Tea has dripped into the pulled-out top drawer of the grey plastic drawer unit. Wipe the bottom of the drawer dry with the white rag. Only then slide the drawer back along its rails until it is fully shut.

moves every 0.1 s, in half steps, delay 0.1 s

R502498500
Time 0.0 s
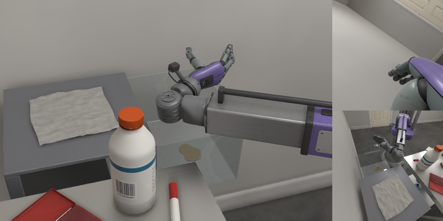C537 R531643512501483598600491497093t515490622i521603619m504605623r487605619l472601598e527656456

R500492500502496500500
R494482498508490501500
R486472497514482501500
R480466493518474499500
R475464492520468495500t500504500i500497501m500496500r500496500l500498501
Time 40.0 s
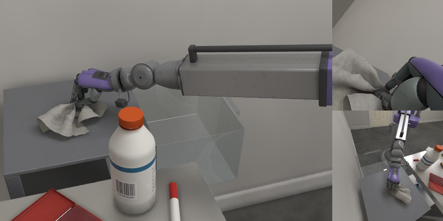C537 R440674485453587515416450522000t522545620i521560622m505540619r488547619l472549606e511637467

R498508502
hold
hold
hold
Rt495512494i497486496m499504502r499503501l500503501
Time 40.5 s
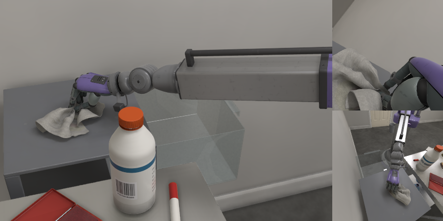C537 R440674485453587515416450522000t522545620i523560622m505541619r488547619l472550606e511639467

Rt494498499i498498499m499516504r499511502l498511502
Rt493481501i498511500m499530504r499523501l499522502
Rt494475502i499516501m500528503r499524500l500521501
Rt496476502i499517501m500518500r501517499l501515500
Rt498488500i500508499m500510499r501508499l501509499
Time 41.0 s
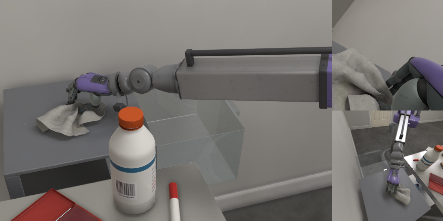C537 R440674485453587515416450522038t515521622i521575623m504572623r487574620l471574608e511639467

Rt499496500r501504499l501506499
hold
hold
hold
R506488502
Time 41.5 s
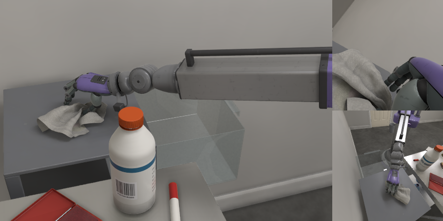C537 R440674485453587515416450522042t515519622i521576622m504576623r487577619l472579607e511639467

R508472501
R516452505
R525438508
R533432510
R539434512
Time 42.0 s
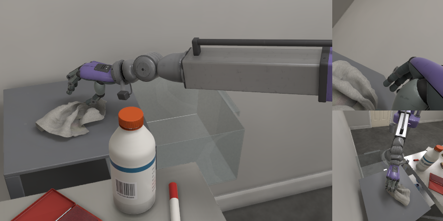C537 R444662487453587515416450522042t515519622i521576622m504576623r487577619l472579607e516628468

R539442512
R531456510
R518472507
R510488503
hold
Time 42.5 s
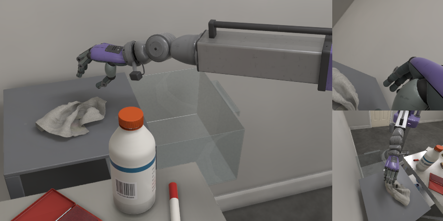C537 R450653488453587515416450522042t515519622i521576622m504576623r487577619l472579607e522620469

hold
hold
R524498506
R549500513500496500500
R576504521500494500500
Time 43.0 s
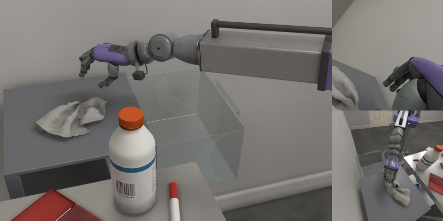C537 R457653490453587515416450521042t515519622i521576622m504576623r487577619l472579607e526620470

R592506526500494500500
R600508530500494500500
R604508531500494500500
R606508531500492500500
R606506531500492500500
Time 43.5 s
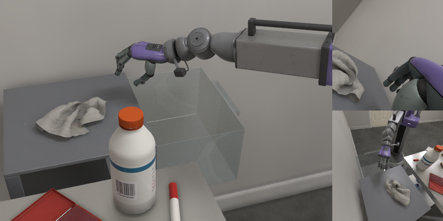C537 R481656497451587512415450516042t515519622i521576622m504576623r487577619l472579607e551622477

R604508531500492500500
R606510531500492500500
R606508531500492500500
R606508529498494498500
R606510529498494498500
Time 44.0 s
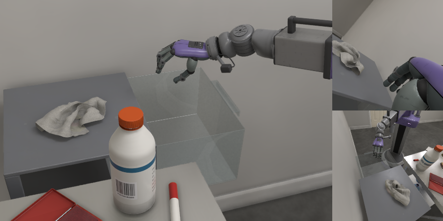C537 R508658504450586509414449511042t515519622i521576622m504576623r487577619l472579607e577624485

R606510531500492498500
R604510531500492500500
R606510531500492498500
R606514531500492498500
R602516532500494498500
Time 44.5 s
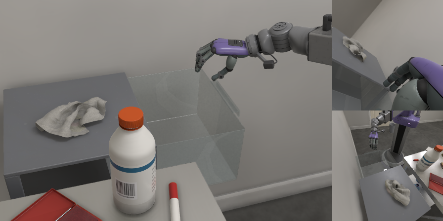C537 R536661512449586506414449504042t515519622i521576622m504576623r487577619l472579607e601626492

R602522534498494498500
R600526534498492498500
R598532532500492498500
R588538528500494498500
R566556522500496498500
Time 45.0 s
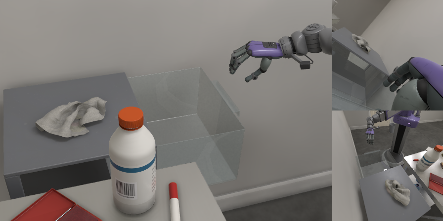C537 R563670520449586502414449499042t515519622i521576622m504576623r487577619l472579607e622632500

R537574514
R512590505500498496500
R498590498
R492576497
R492552497
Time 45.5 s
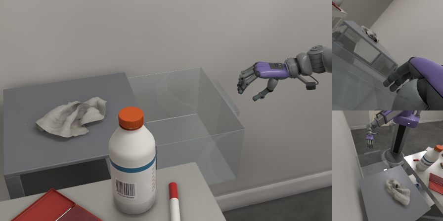C537 R565689521450586502414450498042t515519622i521576622m504576623r487577619l472579607e624649503

R496526498
hold
hold
hold
hold
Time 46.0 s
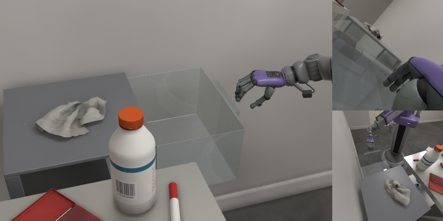C537 R565693520450587502413450498042t515519622i521576622m504576623r487577619l472579607e623652503

hold
R500500500
hold
hold
hold
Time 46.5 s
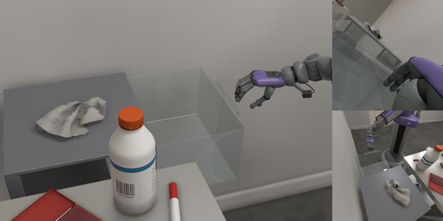C537 R565693520450587502413450498042t515519622i521576622m504576623r487577619l472579607e623652503

R484500493
R465500488
R451498483
R443498482
R436498478i500502501
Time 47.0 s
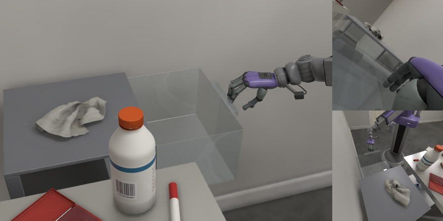C537 R555693518450587502413450498041t515519622i521573622m504576623r487577619l472579607e615652501

R432500478i500503501
R432500478i500504501
R432500478498500502500i501505500
R432498478i501506500
R434498478
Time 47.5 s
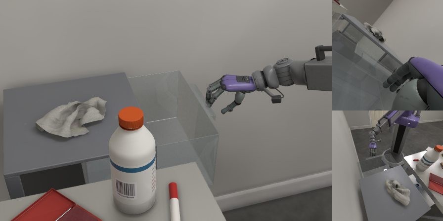C537 R537693512450587501413450499041t515519622i521573623m504576623r487577619l472579607e600653498

R434498476i500506500
R432498476i500506500
R432498478
R434498478i500506500
R434498478
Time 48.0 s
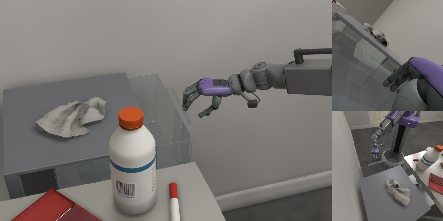C537 R517693506450587501413450499042t515519622i521576623m504576623r487577619l472579607e584653494

R435498480
R439498480
R445500482500500500500i500505501
R455500485
R467498490
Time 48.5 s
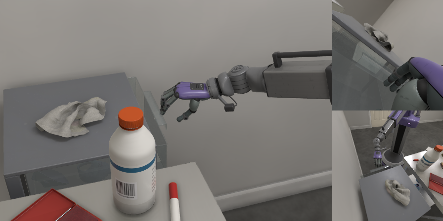C537 R503693501450587501413450499043t515519622i521578624m504576623r487577619l472579607e571654491

R482498493i501503500
Ri501502499
Ri500498499
Ri500496499
hold
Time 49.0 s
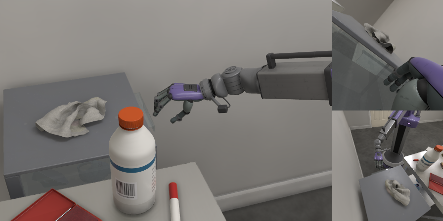C537 R501693501450587501413450499043t515519622i521578623m504576623r487577619l472579607e568654490

Ri500498500
hold
R504496502
hold
hold
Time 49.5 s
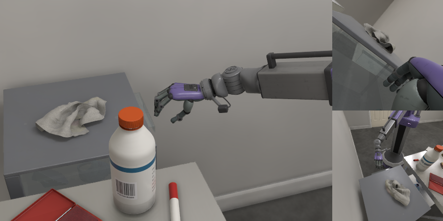C537 R501693501450587501413450499042t515519622i521576623m504576623r487577619l472579607e569654490

hold
R498498500
R494498498
R492498497
R492498495
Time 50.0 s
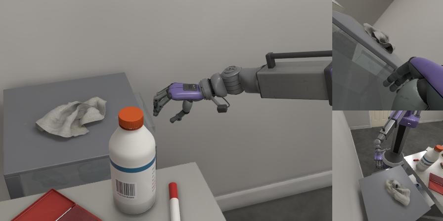C537 R500693501450587501413450499042t515519622i521576623m504576623r487577619l472579607e567654490

R492498495
R490498497
R490498497
R490498497
R492498497
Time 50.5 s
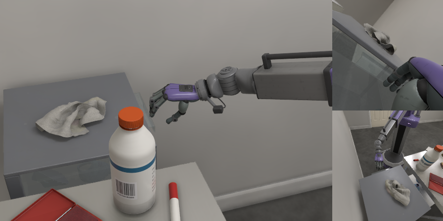C537 R497693500450587501413450499041t515519622i521574623m504576623r487577619l472579607e565654489

R492498497
R490498497
R488500497i500505500
R500498500
R504500500i500510501
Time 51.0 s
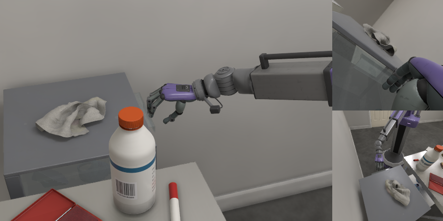C537 R496693499450586501414450499039t515519622i521571622m504575622r487577619l472579607e563654489

Ri500511501m500502501
Ri501511501
Ri501511501
Ri501512501
Ri501513501
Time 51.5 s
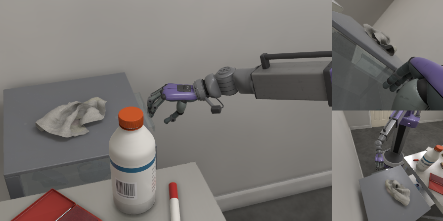C537 R496693499450586501414450499040t515519622i521572623m504577623r487577619l472579607e564654489

R510498503i501514500
R531494510t500502500i501513500m500497500r500498500l500498500
R555482516t500499500i501514499m500501500r500501500l500501500
R574470521t500495500i500505499m500505500r500505500l500505499
R578460525t500491500m500509500r500509500l500508498
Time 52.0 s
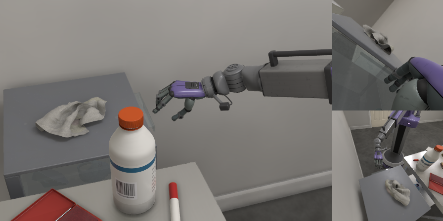C537 R508689503450586501414450499051t514517622i522587623m504579623r487579619l472581607e573651491

R576450523t501491500m500509500r500509500l500508498
R563452520
R547462515t500497500
R529476510
R512490503
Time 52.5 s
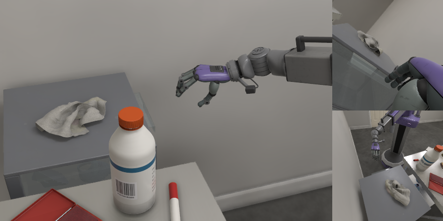C537 R521680507450586501414450499062t515509622i521586623m504586623r487586619l472587605e586642494

hold
hold
hold
R502498500
hold
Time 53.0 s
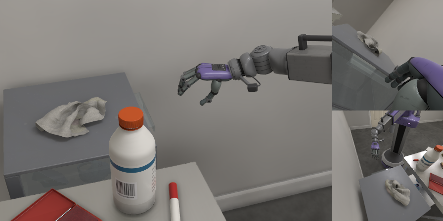C537 R521679507450587501413450499062t515509622i521586623m504586623r487586619l472587605e587642494

hold
hold
hold
hold
hold
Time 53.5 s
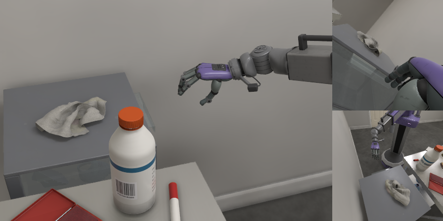C537 R521679507450587501413450499062t515509622i521586623m504586623r487586619l472587605e587641494

hold
hold
hold
hold
hold
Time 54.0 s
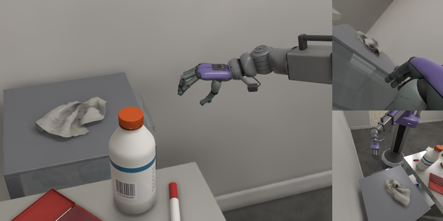C537 R521679507450587501413450499062t515509622i521586623m504586623r487586619l472587605e587641494

hold
hold
hold
hold
hold
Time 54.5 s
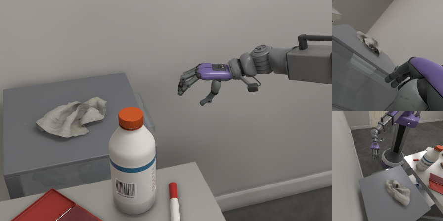C537 R521679507450587501413450499062t515509622i521586623m504586623r487586619l472587605e587641494

done
